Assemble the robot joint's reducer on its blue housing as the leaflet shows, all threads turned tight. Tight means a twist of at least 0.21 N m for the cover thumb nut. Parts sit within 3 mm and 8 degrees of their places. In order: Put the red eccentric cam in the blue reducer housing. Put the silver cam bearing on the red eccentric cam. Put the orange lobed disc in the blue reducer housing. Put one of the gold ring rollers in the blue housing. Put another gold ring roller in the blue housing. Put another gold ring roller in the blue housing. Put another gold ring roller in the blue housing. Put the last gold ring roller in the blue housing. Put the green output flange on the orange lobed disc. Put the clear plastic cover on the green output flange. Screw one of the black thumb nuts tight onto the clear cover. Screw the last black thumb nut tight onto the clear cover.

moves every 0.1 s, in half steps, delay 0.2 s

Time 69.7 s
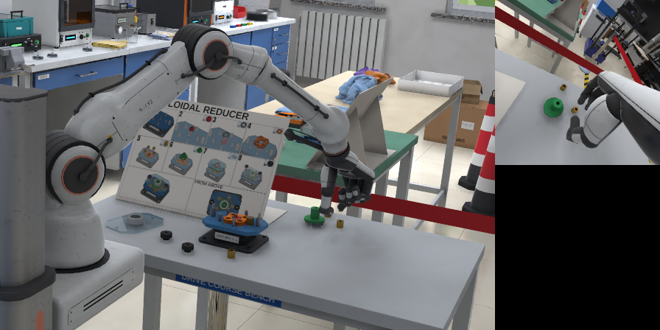C516 R569664749498600499561502579019t524538655i524595656m509562606r486557594l470556584e480555663

hold
hold
hold
hold
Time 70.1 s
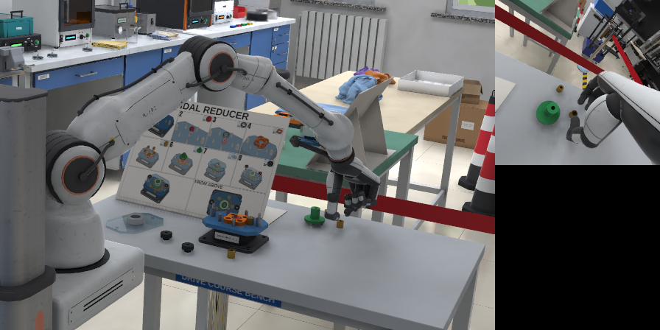C516 R572667751499600500562501578019t524538655i524595656m509562606r486557594l470556584e482560665

R499508496t500507500i501495500
R500518494
R497514495i501495500
R499502498i500495500
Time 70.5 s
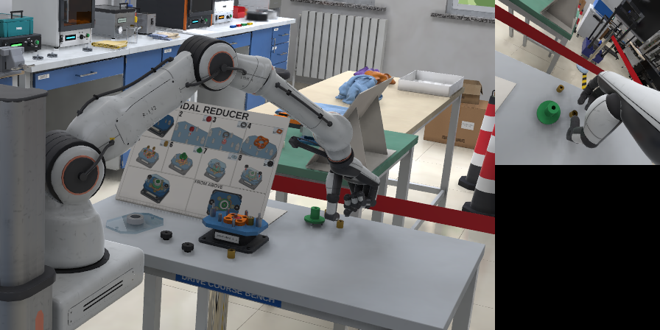C516 R572668751500600500562500578018t524539655i524594657m509562606r486557594l470556584e482560664

R498496499i500495500
Ri500495500
Rt500502500i501495500
Rt500503500i501495500
